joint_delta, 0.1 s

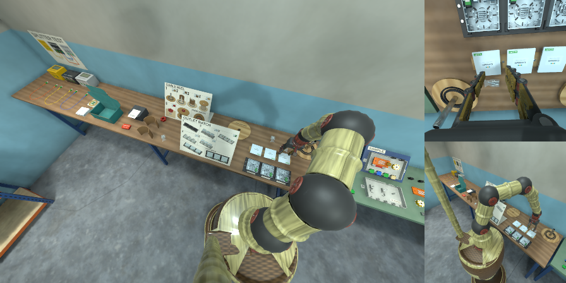R joints 35 19 59 71 3 25 -19, 508 -331 948, 10 -4 -99, 33 94 -1, 52. Torso joints 408. Base. Camera 44 189 1883, 50 2 -87, 3 -100 0

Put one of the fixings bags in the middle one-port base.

R461567447433485571558500 B500500500
